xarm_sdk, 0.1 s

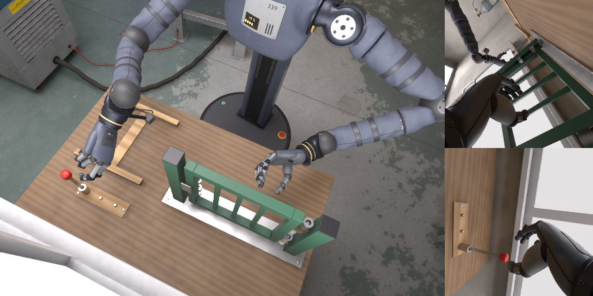R 735 -175 217, 56 -54 -63, 71 71 1, 49, tips 14 15 124, 24 79 126, 6 79 125, -10 40 66, -21 39 59. L 497 270 168, 99 14 0, -14 99 3, 34, tips 15 -22 124, 21 -71 126, 4 -71 125, -13 -72 122, -28 -74 109. Base. Camera 833 261 966, -41 -19 -89, -53 85 6
right.set_servo_cartesian([735.0, -174.9, 217.1, 178.7, 51.0, 133.9])
right.set_gripper_position(432)
right.move_thumb(14.5, 15.0, 124.2)
right.move_index(24.0, 78.8, 125.6)
right.move_middle(6.3, 78.8, 125.3)
right.move_ring(-9.7, 40.2, 65.9)
right.move_little(-21.2, 39.5, 59.1)
left.set_servo_cartesian([497.0, 270.4, 168.0, 81.7, 88.5, 89.9])
left.set_gripper_position(298)
left.move_thumb(14.9, -22.4, 124.4)
left.move_index(21.0, -71.2, 125.8)
left.move_middle(3.7, -71.0, 125.5)
left.move_ring(-12.7, -71.8, 121.7)
left.move_little(-27.8, -73.8, 109.3)
base.move(0.0, 0.0, 0.0)

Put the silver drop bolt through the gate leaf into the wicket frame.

right.set_servo_cartesian([756.2, -194.7, 203.7, 180.0, 50.2, 133.4])
right.set_gripper_position(433)
right.move_thumb(14.6, 14.8, 124.2)
right.move_index(23.7, 79.2, 124.8)
right.move_middle(6.2, 79.6, 125.1)
right.move_ring(-9.7, 40.2, 65.5)
right.move_little(-21.8, 39.6, 58.6)
left.set_servo_cartesian([496.9, 270.4, 168.0, 81.5, 88.5, 89.7])
left.set_gripper_position(297)
left.move_thumb(15.0, -22.5, 124.4)
left.move_index(21.0, -71.3, 125.8)
left.move_middle(3.6, -71.1, 125.4)
left.move_ring(-12.7, -72.1, 121.6)
left.move_little(-27.8, -74.0, 109.3)
